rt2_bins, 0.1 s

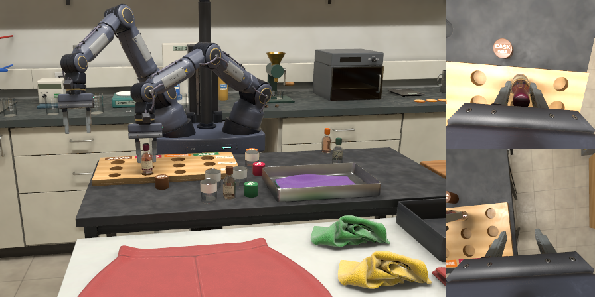R 404 -485 171, 25 0 -97, -1 -100 0, 59. L 467 -260 75, 17 0 -98, -1 -100 0, 38. Base. Camera 2005 -222 550, -95 14 -28, 15 99 -1

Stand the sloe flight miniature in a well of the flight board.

0 128 128 128 128 128 128 118 128 128 127 128 128 128 175 128 128 128
